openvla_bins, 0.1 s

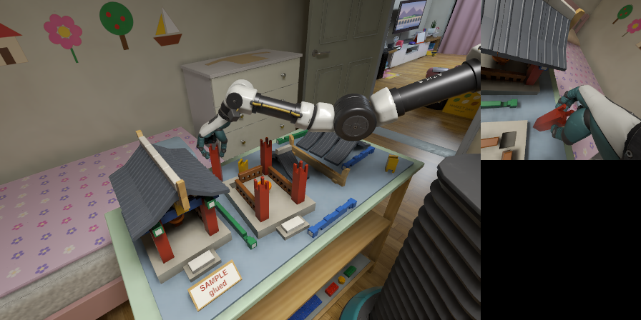R -88 -21 793, 7 83 55, -100 5 6, 32, tips 15 23 124, 24 69 125, 6 70 125, -10 41 66, -21 39 60. Base. Camera 545, -7 -83 -55

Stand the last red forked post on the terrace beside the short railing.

128 128 128 128 128 128 67 128 128 128 128 127 128 128 127 128 128 128 128 128 128 128 128 128 128
